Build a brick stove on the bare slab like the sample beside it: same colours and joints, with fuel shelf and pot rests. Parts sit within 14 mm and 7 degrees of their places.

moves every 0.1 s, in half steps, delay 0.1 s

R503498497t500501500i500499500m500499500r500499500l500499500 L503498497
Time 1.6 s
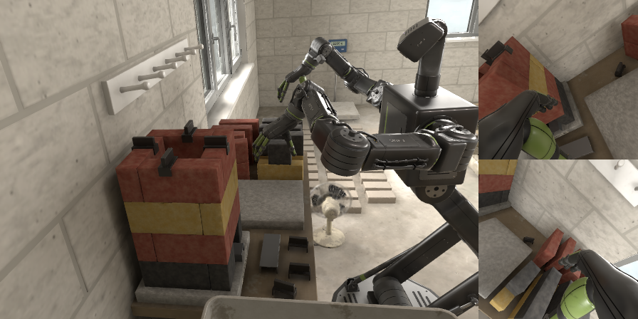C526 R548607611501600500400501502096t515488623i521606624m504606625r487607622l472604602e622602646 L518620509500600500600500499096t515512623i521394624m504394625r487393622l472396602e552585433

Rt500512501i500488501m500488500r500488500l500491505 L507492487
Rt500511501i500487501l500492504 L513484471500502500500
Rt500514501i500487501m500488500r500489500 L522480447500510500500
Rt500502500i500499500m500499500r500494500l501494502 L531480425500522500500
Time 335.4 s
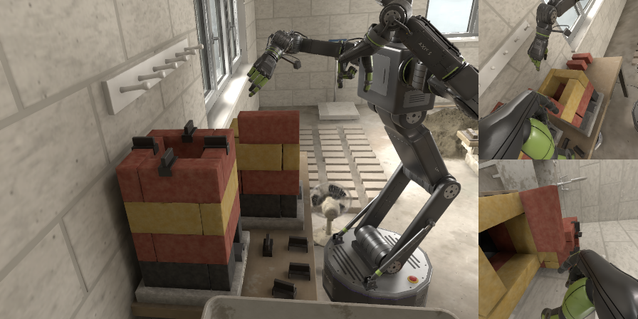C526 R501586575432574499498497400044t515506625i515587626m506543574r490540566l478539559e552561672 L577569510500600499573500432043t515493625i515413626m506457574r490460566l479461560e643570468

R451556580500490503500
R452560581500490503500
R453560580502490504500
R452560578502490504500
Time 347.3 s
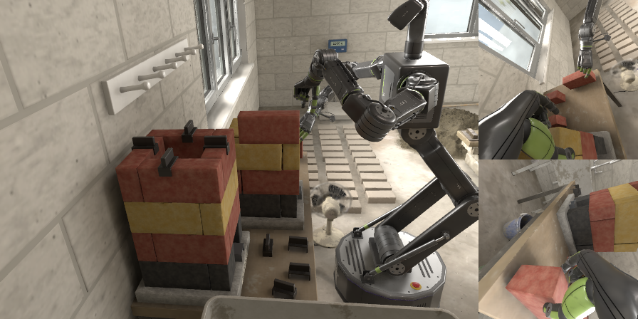C526 R559677663441580512480500402032t516515625i515579625m506545563r490543556l478542551e642611729 L555607578488599495527499404042t515492625i515414626m506457575r490460566l479461560e589592492

L483548588500516511500
L483548586500516511500
L483548586498516511500
L483548586499514513500
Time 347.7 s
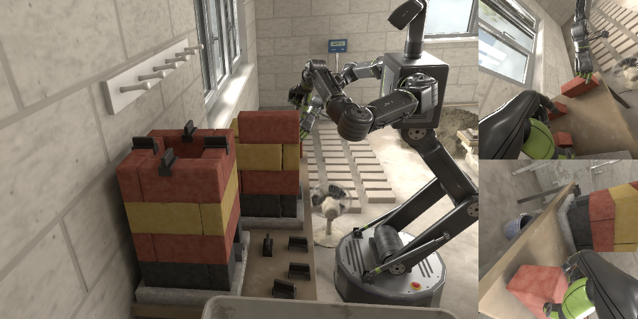C526 R559677663441580512480500402032t516515625i515579625m506545563r490543556l478542551e642611729 L551618598479598496515500401042t515492625i515414626m506457575r490460566l479461560e579597506

L485548587500516511500
L483548586500516511500
L483548586500516511500
L482550587502516513500e484520570
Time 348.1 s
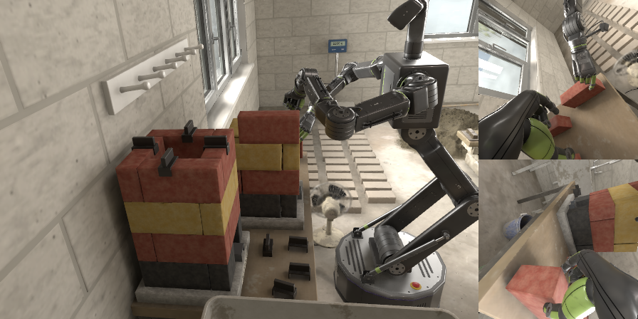C526 R559677663441580512480500402032t516515625i515579625m506545563r490543556l478542551e642611729 L546629618471596498503499400042t515492625i515414626m506457575r490460566l479461560e572602521

L480550586502516513500
L480548583502516513500
L483548583502514513500
L482550584502514513500
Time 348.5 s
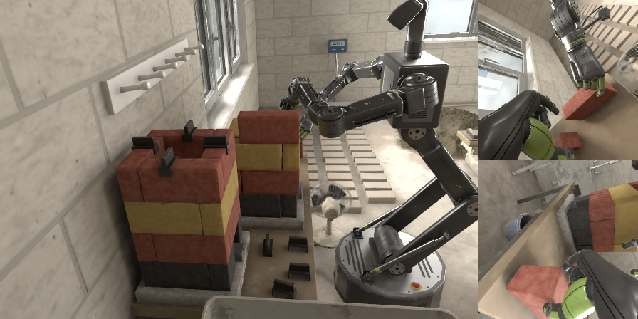C526 R559677663441580512480500402032t516515625i515579625m506545563r490543556l478542551e642611729 L542640638463593503490499400042t515492625i515414626m506457575r490460566l479461560e570607538

L480550583503516511500
L482552581503514508500
L482556578503510508500
L483558574e517508581
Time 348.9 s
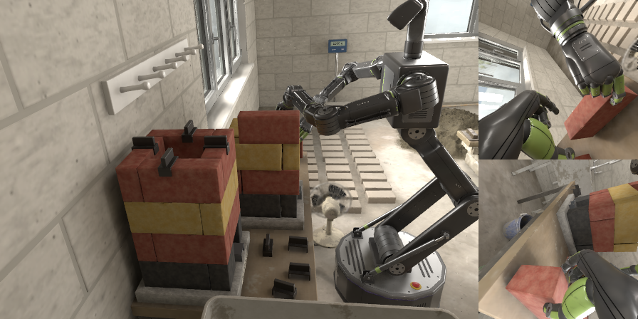C526 R559677663441580512480500402032t516515625i515579625m506545563r490543556l478542551e642611729 L537652657458590508480500402042t515492625i515414626m506457575r490460566l479461560e571612555

L484558564e516490577
L487548540501500501500e512488558
L492536517
L497518503501500501500
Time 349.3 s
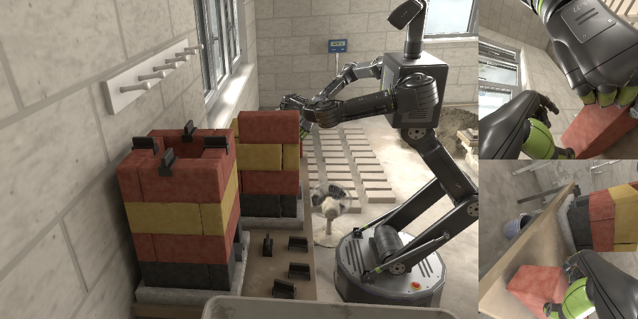C526 R559677664441580512480500402032t516515625i515579625m506545563r490543556l478542551e642611729 L534664669456589509478499402042t515492625i515414626m506457575r490460566l479461560e574612571

L500506497
hold
hold
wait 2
L501496496
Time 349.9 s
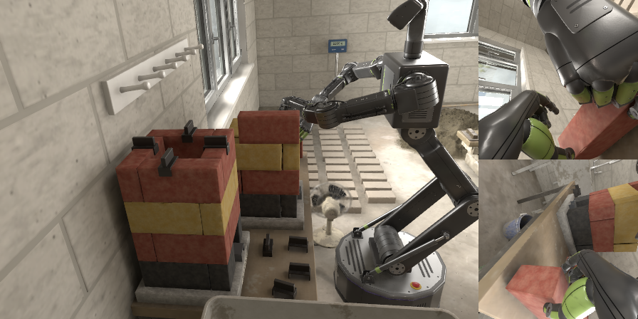C526 R559677663441580512480500402032t516515625i515579625m506545563r490543556l478542551e642611729 L534666670456589510478500402042t515492625i515414626m506457575r490460566l479461560e575613573

L501496493
hold
hold
L501496499
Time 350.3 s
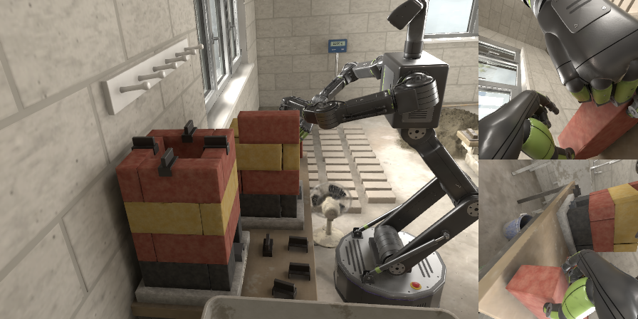C526 R559677663441580512480500402032t516515625i515579625m506545563r490543556l478542551e642611729 L534666669456589510478500402042t515492625i515414626m506457575r490460566l479461560e575613572

hold
L501502496500498500500
L501514490500496500500
L500528489501494501500
L500540489
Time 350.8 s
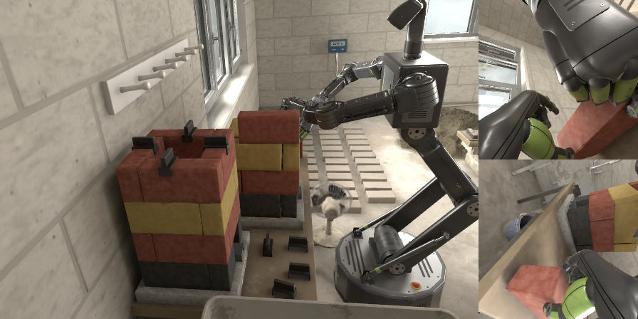C526 R559677663441580512480500402032t516515625i515579625m506545563r490543556l478542551e642611729 L534667669456589509480500402042t515492625i515414626m506457575r490460566l479461560e575614572

L500540492
L500532494
L503518497
hold
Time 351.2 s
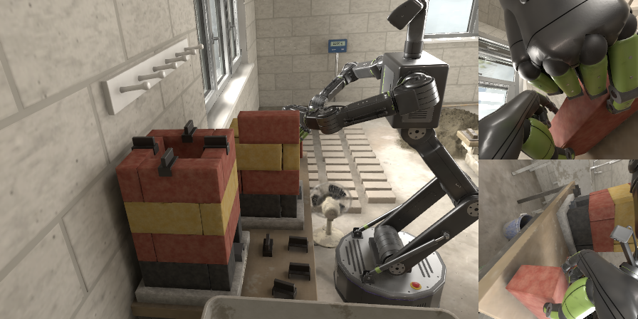C526 R559677663441580512480500402032t516515625i515579625m506545563r490543556l478542551e642611729 L533675667455589509481500402042t515492625i515414626m506457575r490460566l479461560e577618572

L503498497
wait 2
Lt500496500i500503500
hold
Li500503500
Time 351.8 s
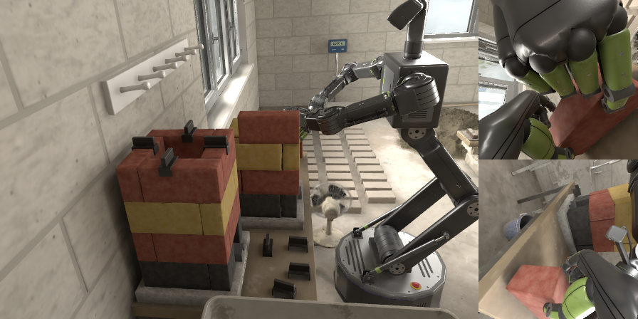C526 R559677663441580512480500402032t516515625i515579625m506545563r490543556l478542551e642611729 L533677667455589509481500402040t515491625i515415626m506457575r490460566l479461560e577619572

Lt500497500i500504500
hold
Lt500502500i500504500
Li500505500
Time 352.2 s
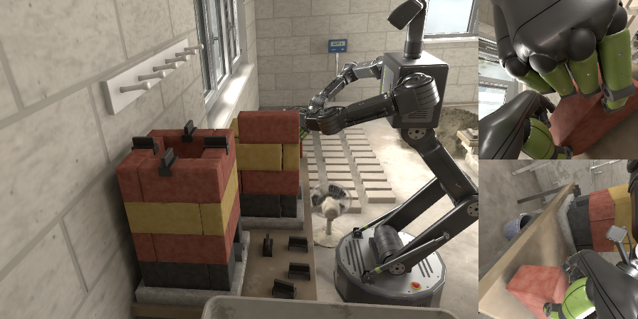C526 R559677663441580512480500402032t516515625i515579625m506545563r490543556l478542551e642611729 L533677667455589509481500402036t515489625i515420626m506457575r490460566l479461560e577619572

Li500505500
Lt500494499i500506499m500500499l500500499
Lt501482498i501516497m500500497r500500498l500500497
Lt502471495i503526493r500500497l501500497
Lt502470494i503529492m500500497
R497490500 L503492497t502468493i504531491m500500497r500500497l501499497
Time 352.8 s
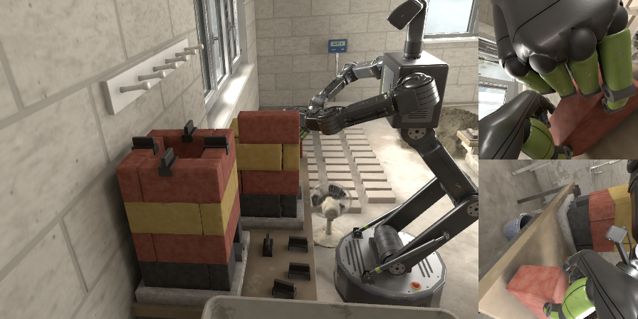C526 R559677663441580512480500402032t516515625i515579625m506545563r490543556l478542551e642611729 L533677667455589509481500402032t515487624i515423625m506457572r490460564l479461558e577619572

R499484501 L501486499m500500497r500500497
R500476500 L501476499m500500497
R500466500 L504464498m500500497r500500497l500500498
R503458500 L507454498
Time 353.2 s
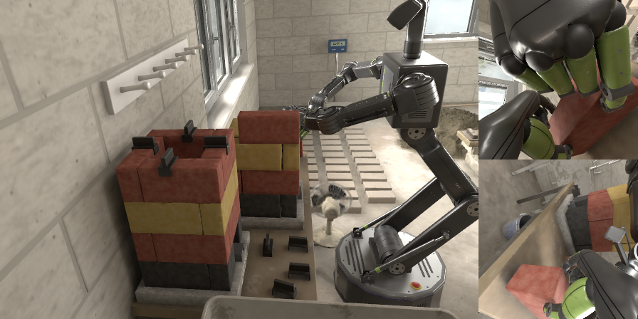C526 R558675663441580512480500402031t515515625i515579625m506545563r490543556l478542551e642611729 L533676667455589508482500402032t516487624i516423625m506457569r491460561l479460555e577618571

R503454500 L507444501m500500497r500499497l500500498e489470498
R503462500 L508442500
L507458501m500500497l500499498
Lt500469493m500499498r499499499
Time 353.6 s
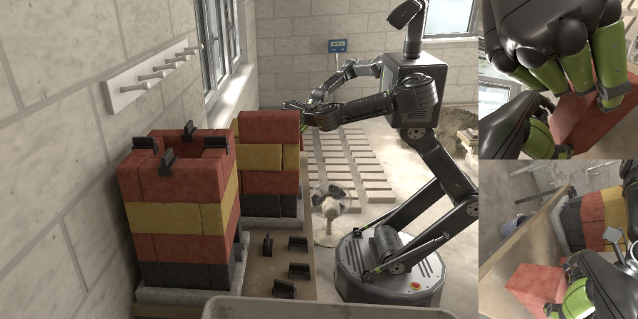C526 R558668663441580511480499402031t515515624i515579625m506545563r490543556l478542551e643607730 L533670667455589508482500402032t517487625i517423625m506456566r491459558l479460553e574614570

hold
hold
R500480497 L506468497m500499499r500499499l500499499
R498462493 L503450491501498499500
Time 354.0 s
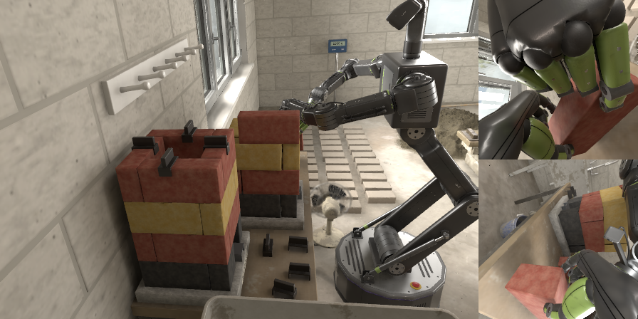C526 R558667663441580511480499402031t515515624i515579625m506545563r490543556l478542551e643607730 L533668667455589508482500402032t517487625i517423625m506456563r490458557l478459551e574613570

R493444490500494500500 L497430486501494499500
R490434490501488499500 L492418479501488496500
R487426493503482497500 L486412474500480492500
R486424495501476496500e476468497 L486412471500476489500
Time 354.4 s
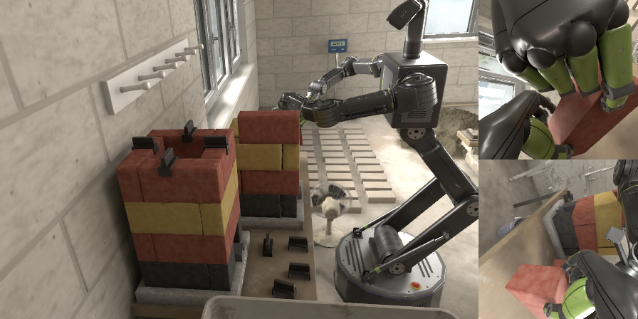C526 R557657662441580509485499401031t515515624i515579625m506545563r490543556l478542551e642603731 L531658664457590506487500401033t517487625i517423625m506455562r490458556l478458550e572608567

R484422496500472497500 L485412469500474489500
R484422496500472497500 L486412468501472487500
R483422495501472496500 L487414466502472489500e492452488
R481422494501472496500 L487414466502472489500e494450492
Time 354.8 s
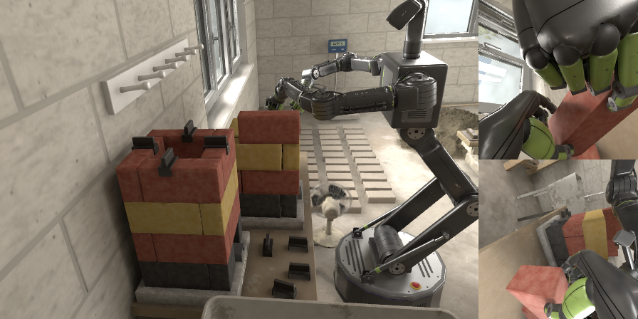C526 R553642660443582497504500400031t514515624i515579625m506545563r490543556l478542551e637598730 L527642657465594497507500400033t517487625i517423625m506455562r490458556l478458550e569599563

R481422494501472496500 L486416465502472489500e496454496
R481424494501472496500 L487416466502474489500
R480424492501472496500 L487416466502474489500
R480422492501472496500 L487416464504472487500
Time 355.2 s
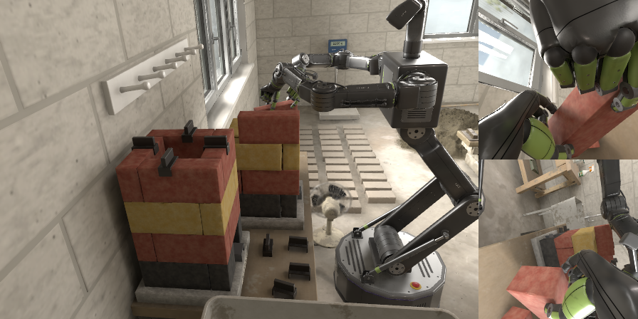C526 R549626659448584486525500403031t514515624i515579625m506545563r490543556l478542551e628594727 L523626650474596493528500404033t517487625i517423625m506455562r490458556l478458550e568590560

R480422489503472497500 L487416464505472488500e503450494
R480424489504474496500 L489416465504474490500
R481428488503478497500 L489420468504480493500
R484432485501484499500e455468461 L489426471503484494500
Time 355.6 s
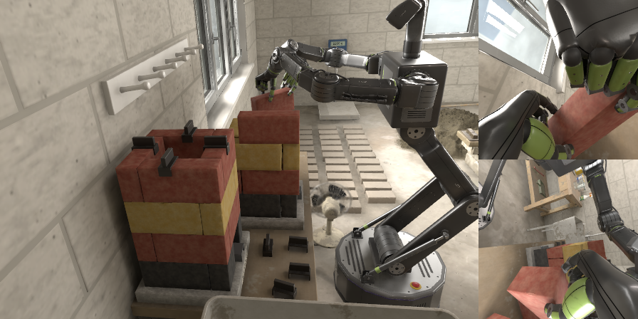C526 R543610657454586477545500411031t514515624i514579625m506545563r490543556l478542551e615589719 L520610643484598492547500412033t517487625i517423625m506455562r490458556l478458550e569580558

R488444486501492499500e471470470 L492440476501490496500
R497460489501496499500e479478478 L498454485
R503476494e491490489 L503470491
Re494498495
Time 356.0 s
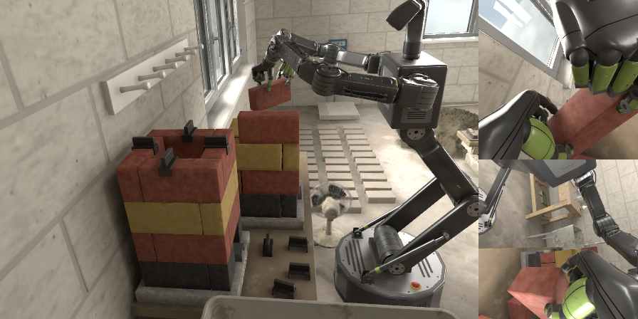C526 R540599654458586473552499415031t513515624i514579625m506545563r490543556l478542551e608583713 L518599639488599492554500416033t517487625i517423625m506455562r490458556l478458550e569575558

R504496498 L503490497
hold
hold
R507484496e497486497 L505478494e502486504
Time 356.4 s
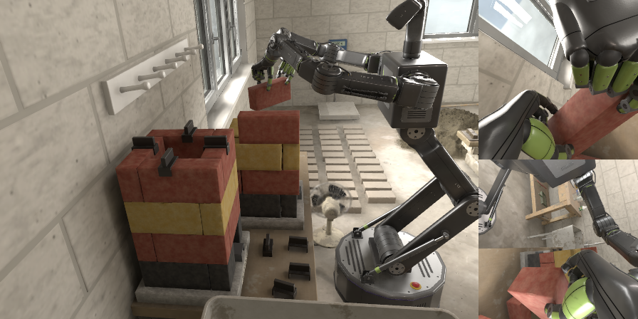C526 R540599655458586473552499415031t513515624i514579625m506545563r490543556l478542551e608583713 L518599639488599492554499416033t517487625i517423625m506455562r490458556l478458550e570574558

R507466496t503530493e497468497 L505460494e503470506
R506448497e496456496 L506444497e503456508
R504444498e494454495 L506438497e503450511
R504444498e494452495 L504436496e502448510
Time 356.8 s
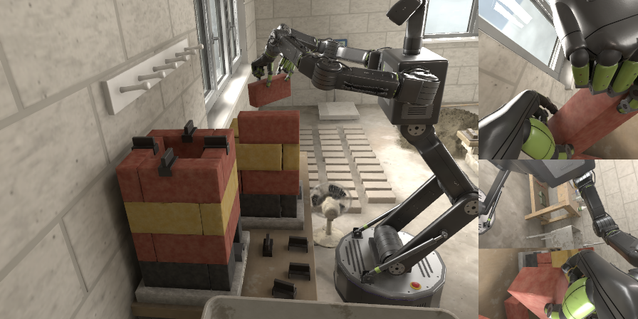C526 R540593654457586473552499415032t514515624i514579625m506545563r490543556l478542551e608577713 L518593639488599492554500416033t517487625i517423625m506455562r490458556l478458550e570569558

R504450498e496454496 L504444496e502454507
R506462497e499460499 L506458497e500460506
R507478498 L506474497
hold
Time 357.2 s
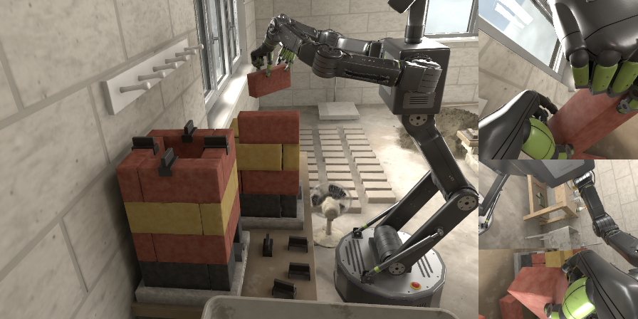C526 R540583654457586473552499415032t514515625i514579625m506545563r490543556l478542551e608567713 L518583639488599492554500416033t517487625i517423625m506455562r490458556l478458550e570559558

hold
hold
hold
hold
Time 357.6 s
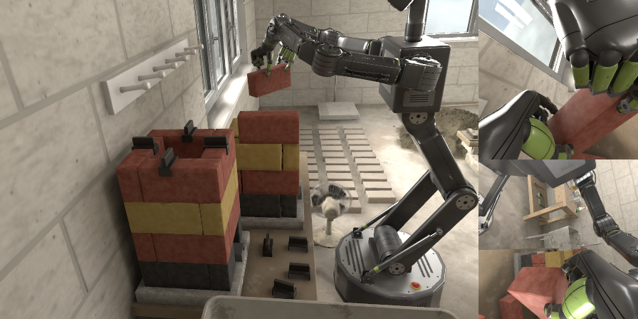C526 R540583654458586473552499415032t514515625i514579625m506545563r490543556l478542551e608567713 L518583639488599492554499416033t517487625i517423625m506455562r490458556l478458550e570559558

Lt499469493r500499500 B503500506
B509500518
B517501532
B524501545
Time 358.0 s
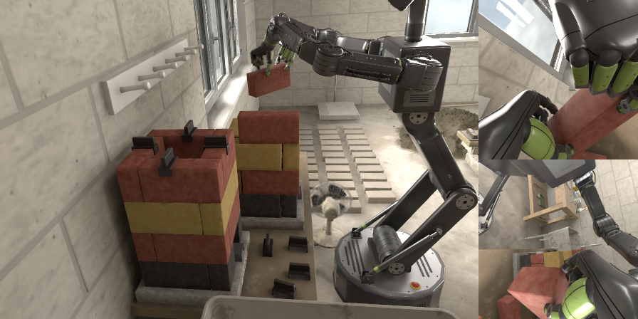C526 R538583652458586472554499416032t514515625i514579625m506545563r490543556l478542551e604567712 L516582636488599491556500417033t517487625i517423625m506455562r490457556l478458550e569559556

B530502556
B534502564
B537503570
B538503573
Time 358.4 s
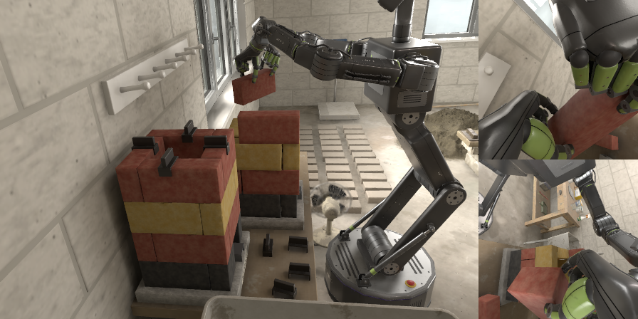C526 R517584631463587466567499426032t514515625i514579625m506545563r490543556l478542551e574567700 L498583612490599490569499427033t517487625i517423625m506455562r490457556l478458550e565559542

B537503571
B534502567
B531502560
R509492503 B526502550
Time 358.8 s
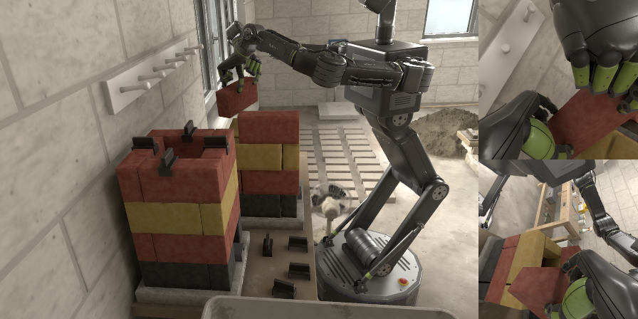C526 R498583599472587459582499442032t514515625i514579625m506545563r490543556l478542551e538567680 L484583576493599488583499444033t517487625i517423625m506455562r490457556l478458550e564558521

B520501538
B513500525
B506500511
hold
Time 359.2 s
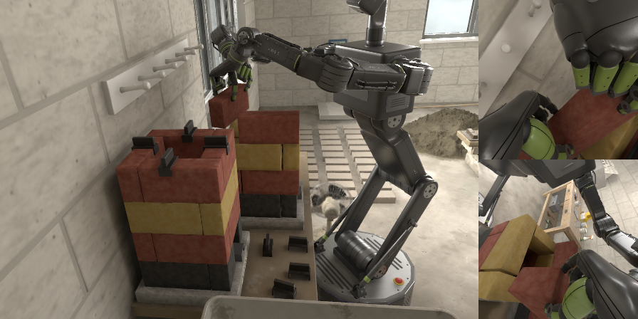C526 R490584578477587456588499453032t514515625i514579625m506545563r490543556l478542551e520567665 L479583554494599487589499454033t517487625i517423625m506455562r490457556l478458550e565558510

hold
hold
hold
hold
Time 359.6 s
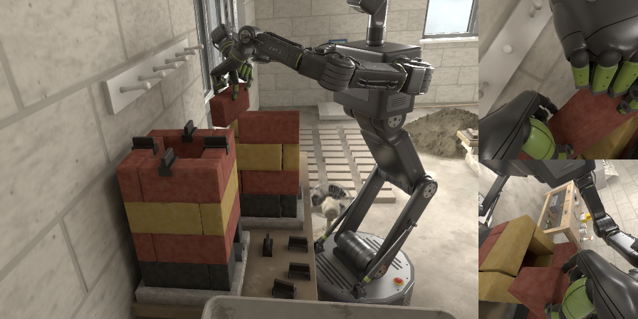C526 R491583579477586455588499453032t514515625i514579625m506545563r490543556l478542551e520567664 L480582555494599487589500454033t517487625i517423625m506455562r490457556l478458550e565558510

R501482499500496500500 L504482496501496499500
R503472500500492500500 L510472495503492500500
R504474498501490501500 L512470492503492500500
R503486494503490500500 L511480485504490498500
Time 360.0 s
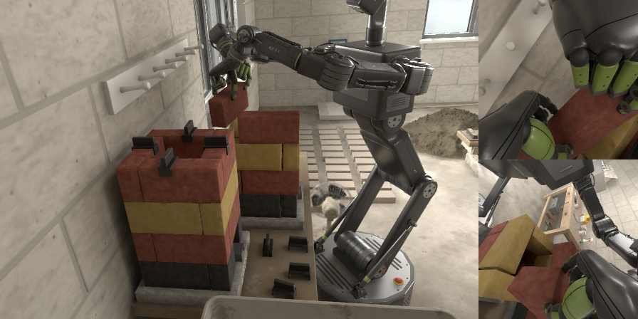C526 R489581578478586455590499456032t514515625i514579625m506545563r490543556l478542551e519566662 L479581554495599488591499458033t516487625i517423625m506455562r490457556l478458550e565557511

R497494486503486500500 L509490478507486498500
R491502481504482498500 L509498470508484497500
R486510474504478498500 L510506463510478495500
R486516471506476500500 L511510461511476497500
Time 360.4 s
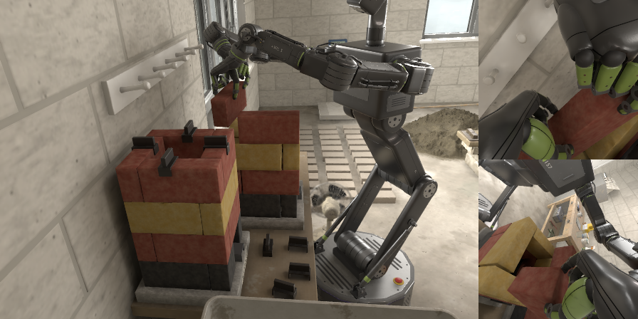C526 R488580577483587454593499464032t514515625i514579625m506545563r490543556l478542551e518564653 L480580551497600491594500465033t516487625i517423625m506455562r490457556l478458550e566558508

R489520471506476500500 L513514463510476498500
R493522475503480500500 L512516467510480498500
R501524482501490501500 L510518477
R504524490 L508516488
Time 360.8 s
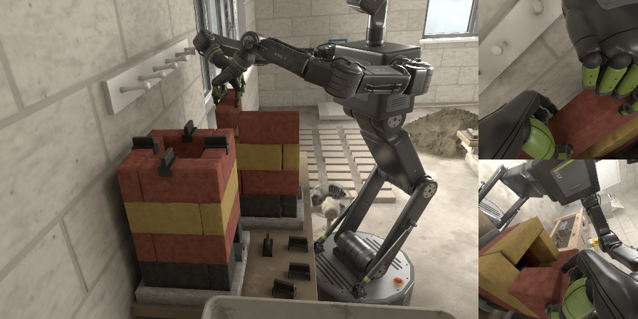C526 R484586569493589455598499483032t514515625i514579625m506545563r490543556l478542551e517564637 L481587542501600499599499484033t516487625i516423625m506455562r490457556l478458550e569561501

R506512500501500501500 L506506497500500500500
R506500503
hold
hold
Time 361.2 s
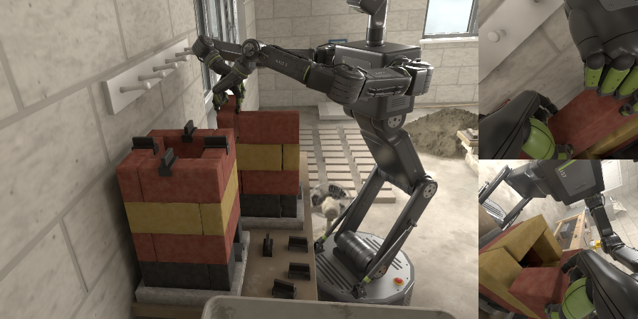C526 R484590568493589455599499484032t514515625i514579625m506545563r490543556l478542551e517565636 L481591540501600500599499486033t516487625i516423625m506455562r490457556l478458550e569564500

R507494501
R509496503497500500500 L508490500499500501500
R512500505496500502500 L511490502496502502500
R513502507496502502500 L512490505494502500500
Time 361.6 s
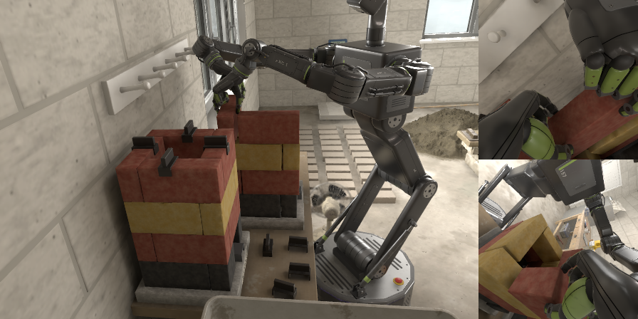C526 R484591568493589454599499484032t514515625i514579625m506545563r490543556l478542551e517566636 L482591540500600499599500486033t516487625i516423625m506455562r490457556l478458550e569564500

R513502507496502502500 L510490504
R512502505494500500500 L510492504496500502500
R512502505494500500500e500506511 L511492502494502500500
R512500505e502504510 L511490502494502500500
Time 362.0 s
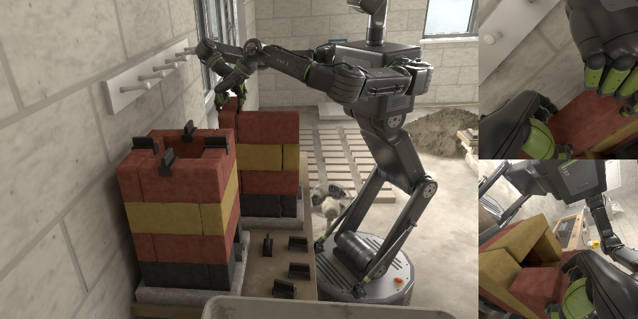C526 R486593568493587451599499484032t514515625i514579625m506545563r490543556l478542551e517569641 L483592541500600495599499485033t516487625i517423625m506455562r490457556l478458550e569564499

R512500505497500500500e502504507 L511490502
R509504503 L510496501497500500500
R507506501499500501500 L506498500
R506506500t503531492 L506500500
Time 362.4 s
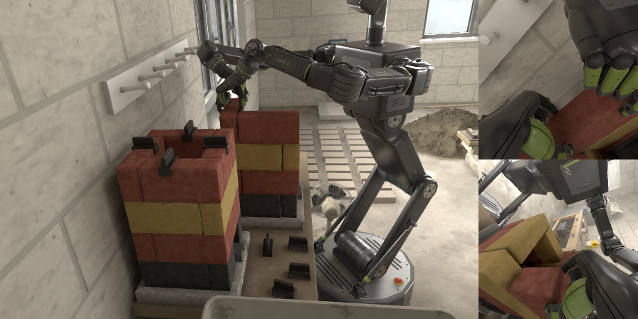C526 R487594569493586449599499484032t514515625i514579625m506545563r490543556l478542551e516570644 L484593541500600492599499485033t516487625i517423625m506455562r490457556l478458550e569564499

R504504501 L506500500e504504498
R504490501 L504490498e499502504
Le496504507
hold
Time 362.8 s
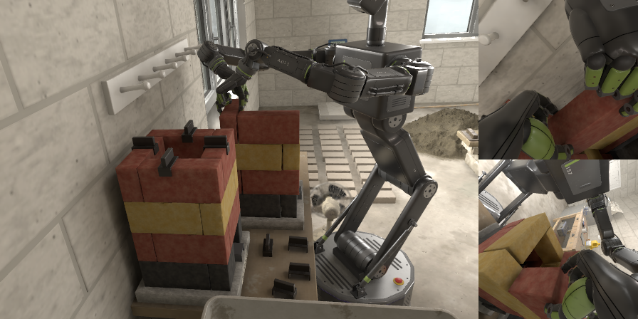C526 R487594569492585448599499483032t514515624i514579625m506545563r490543556l478542551e516571645 L484593541500600492599499485033t516487625i517423625m506455562r490457556l478458550e569564499

L506490500
hold
hold
R506490503 L506490500
hold
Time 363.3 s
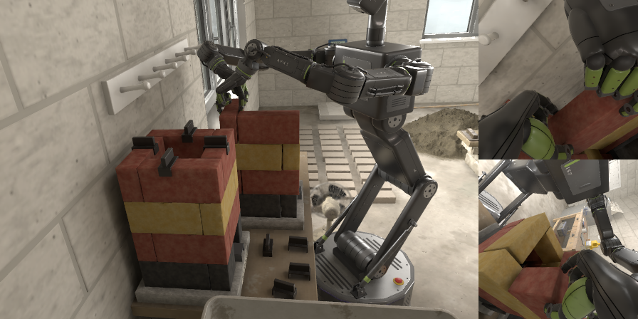C526 R487594569492585448599499483032t515515624i514579625m506545563r490543556l478542551e516570645 L484593541500600492599499485033t516487625i517423625m506455562r490457556l478458550e569564500

hold
hold
R506500500t502528494i504472493 L506500500t500472494i502528492
Rt501513498i502487498 Lt499487498i500513498
Rt499500500i499500500 Lt500501500i500499500
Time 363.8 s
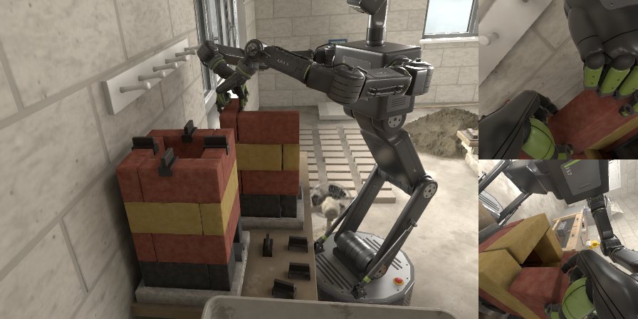C526 R487595569492585448599499483032t515515625i515579625m506545563r490543556l478542551e516571645 L484593542500600492599499485033t516487625i516423625m506455562r490457556l478458550e569565500

Rt500498500i499503500 Lt500503500i500498500
Rt500496500i500504500 Lt500504500i501496500
Rt500490500i500509500m500499504r500499502l500499501 Lt500508500i500491500m500501504r500501502l500501501
Rt500491499i500507500m500498507r500498506l501498505 L504500498t499506500i499491500m500501506r500500504l501502505
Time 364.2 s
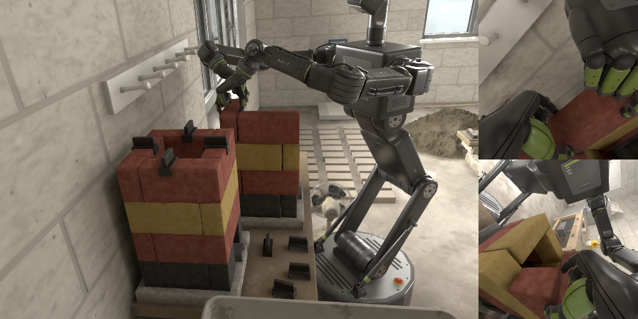C526 R487594569492585448599499483036t515512625i514582625m506545563r490543556l478542551e516571645 L484593542500600492599499485037t516490625i516420625m506455562r490457556l478458550e569564500

Rt500496500i500503500m500499509r500499504l501497505 Lt499503500i499495500r500501504l500502504
Rt500501500r500497504l500499504 L503498500t499499500i499500500m500500506r500502506l501502506
Rm500501504r500498504l500500503 L503484500m500500505r500501504
Rm500500502l500500503 L506464500501500501500m500501505l501501504
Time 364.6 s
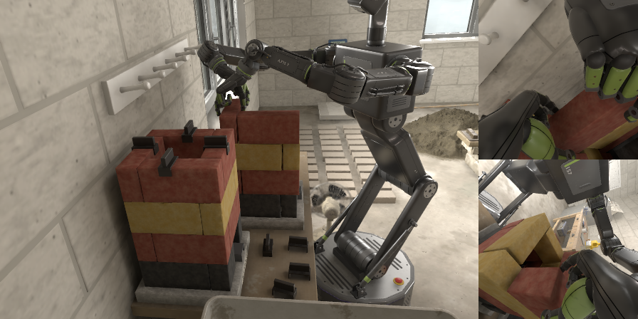C526 R487594569492585449599499483045t515505624i514587626m506543572r490541561l478540556e516571644 L484593541500600492599499485046t515495625i515412626m506456569r490458561l478460555e569565500

Rm500500502 L518450492r500500502l500500502
Rr500500502 L535446480500502500500
R504488498r500501501l501500501 L557454468500504500500l500500501
R504476498r500501501 L578468455503508500500r500501501
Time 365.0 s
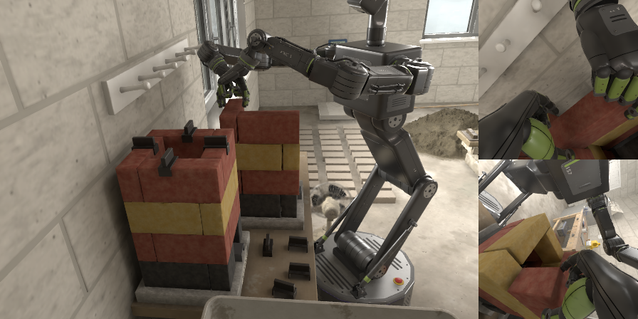C526 R487594569492585449599499483044t515506625i514587626m506543574r490539565l478540558e516571644 L487584540499600493599499484044t515494625i515413626m506457574r490459564l479461559e571561498

R504462498r500501501 L590484447503512500500r500501501e562506424
R504452498 L594494446503514500500
R504452498 L594498446504514498500
R504462501l500499500 L593502447503516497500
